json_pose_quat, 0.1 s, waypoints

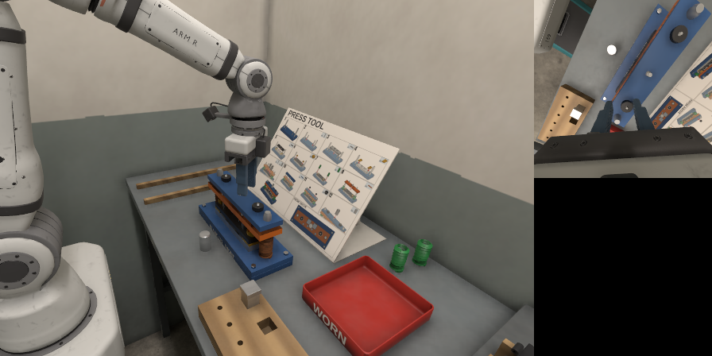R 462 -20 187, 0 1 -100, 79 62 0, 33. Base. Camera 187 -529 490, 48 76 -44, 85 -52 4
{"arm": {"position": [0.462, -0.020, 0.187], "rotation": [0.001, -0.438, -0.899, -0.003], "gripper": 0.033}, "base": [0.000, 0.000, 0.000]}

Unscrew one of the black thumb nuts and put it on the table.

{"arm": {"position": [0.481, -0.037, 0.157], "rotation": [0.001, -0.502, -0.865, -0.003]}}
